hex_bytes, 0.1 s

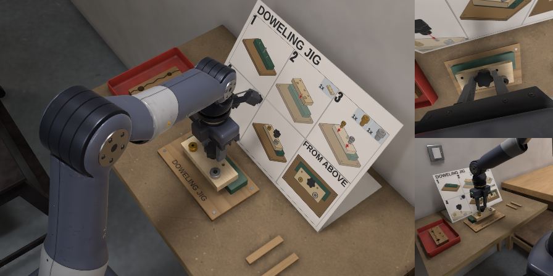R 11 974 659, 1 100 0, 62 0 -78, 39. Base. Camera 1055, 0 82 58, 100 0 0

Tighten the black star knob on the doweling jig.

8038048027FE804AD8FFF800800800
